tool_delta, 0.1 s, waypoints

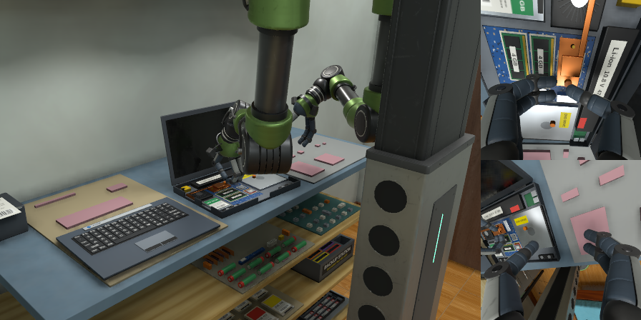R 186 471 1428, -31 95 -6, 80 30 52, 70, tips 0 -44 146, 12 43 147, -12 43 147. L -28 564 1284, 1 100 0, -68 1 73, 12, tips 0 15 129, 12 -14 131, -12 -14 131. Base. Camera 1441, 1 36 93, 100 -2 0

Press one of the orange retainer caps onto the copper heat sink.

R500501500500500500501t500500500i500500500m500500500 L501497506499501500499t500500500i500500500m500501499 B500500500
